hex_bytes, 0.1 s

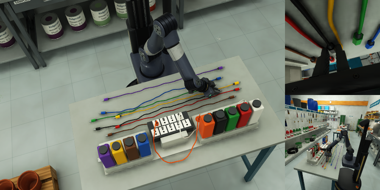R 292 1423 930, 67 71 21, -29 0 96, 15. Base. Camera 1443, -8 83 54, 100 10 0

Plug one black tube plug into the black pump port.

7D87FF7BE800800800FFE800800800
